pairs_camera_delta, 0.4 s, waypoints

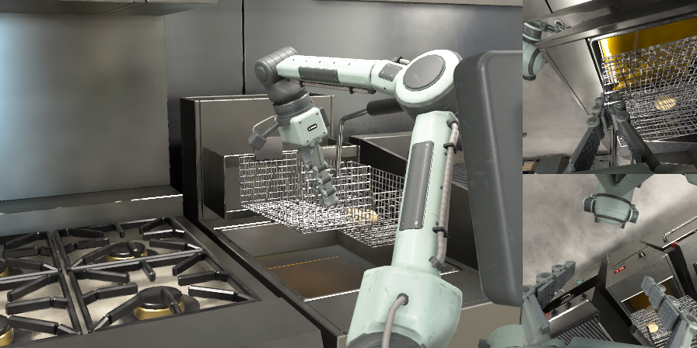R 406 -38 735, 0 98 21, -93 -7 35, 116. L 116 38 1052, 36 88 30, -41 -14 90, 4. Camera 390, 0 -98 -21

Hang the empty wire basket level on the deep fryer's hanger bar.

R: position x=+0 y=+0 z=-1 | L: position x=+3 y=-4 z=+1 rotation rx=+1.1 ry=-0.1 rz=-0.4 grip=-3
